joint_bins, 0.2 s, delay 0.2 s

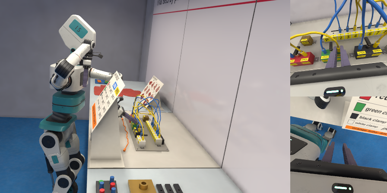R joints 137 57 -79 126 -34 112 66, 208 -222 358, -4 -1 -100, 29 -96 0, 32. L joints 87 -4 -114 92 -145 95 122, 548 -16 72, 81 22 -54, 26 -97 0, 12. Torso joints 381. Base. Camera 659 -1840 752, -3 97 -25, 99 6 11

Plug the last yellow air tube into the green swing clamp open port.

129 128 128 129 129 128 129 63 130 129 130 131 129 130 128 0 128 128 128 128
